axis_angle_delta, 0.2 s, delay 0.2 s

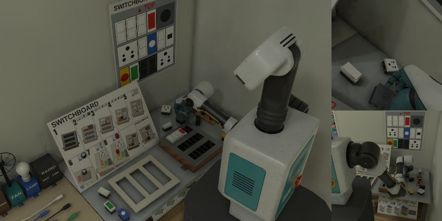R 531 -384 37, 0 0 -100, 99 -13 0, 23, tips 15 21 124, 17 74 126, 6 43 68, -9 40 60, -21 39 54. Base. Camera -187 604 1051, 50 -60 -63, -77 -64 0

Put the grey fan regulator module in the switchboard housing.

position: -1.9 1.6 6.1; rotation: -0.24 -0.96 0.17 0.1; gripper: 0.9; thumb: 0.2 1.2 -0.2; index: 0.0 -1.3 -0.3; middle: 0.0 0.0 -0.4; ring: 0.0 0.1 -0.3; little: 0.0 0.1 -0.2
base: 0.0 0.0 0.0
